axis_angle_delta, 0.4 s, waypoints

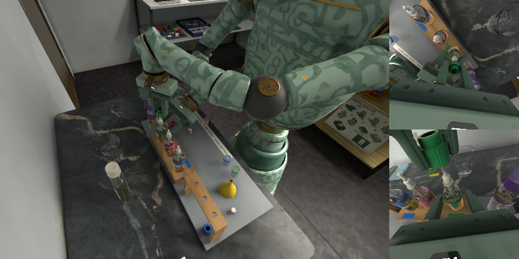R 501 -85 80, 87 16 -47, 19 -98 0, 54. L 503 -84 179, -1 0 -100, 63 -78 -1, 25. Base. Camera 645 370 607, -35 -57 -74, -88 47 6

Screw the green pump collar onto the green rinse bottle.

right position: 0.4 0.1 -0.2; rotation: 0.19 0.76 0.63 0.2
left position: 0.2 0.0 -0.1; rotation: -0.01 -0.03 1.00 17.7; gripper: 1.8
base: 0.0 0.0 0.0
